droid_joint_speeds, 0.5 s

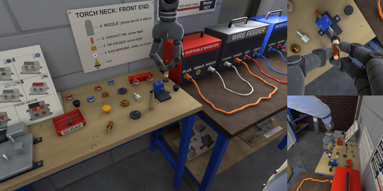R joints 126 28 -121 121 -63 21 -39, 639 -98 998, 0 0 -100, -78 -62 0, 0, tips 0 -15 176, 15 16 178, -15 -1 173. Torso joints 629. Base. Camera 183 326 1320, 66 -45 -60, -58 -81 -3

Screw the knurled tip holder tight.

[-0.09, 0.02, 0.12, -0.04, -0.13, -0.02, 1.79, 1.00, 0.000, 0.000, 0.000, 0.000, 0.000, 0.000, 0.000, 0.000, 0.000, -0.003, 0.000, 0.000, 0.000]
